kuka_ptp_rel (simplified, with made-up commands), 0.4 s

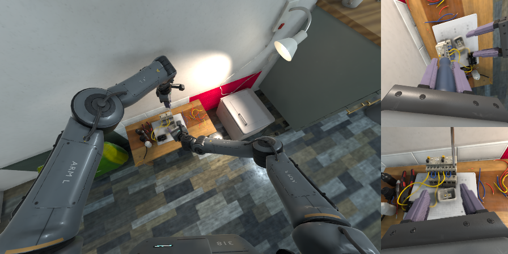R joints 54 13 -107 76 10 -38 -100, 553 94 402, 70 43 -57, 52 -85 0, 64. L joints 92 -1 -128 41 -64 28 -138, 650 114 535, 2 2 -100, -99 10 -2, 30. Torso joints 146. Base. Head -2 67. Camera 219 -2 1176, 39 -1 -92, -4 -100 0

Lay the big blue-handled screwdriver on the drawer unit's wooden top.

R: PTP_REL {A1 0.09, A2 -0.08, A3 0.11, A4 -0.38, A5 -0.17, A6 0.29, A7 0.06}
L: PTP_REL {A1 2.30, A2 0.56, A3 0.58, A4 1.31, A5 -1.42, A6 1.03, A7 -0.35}
L: GRIP(0.0)
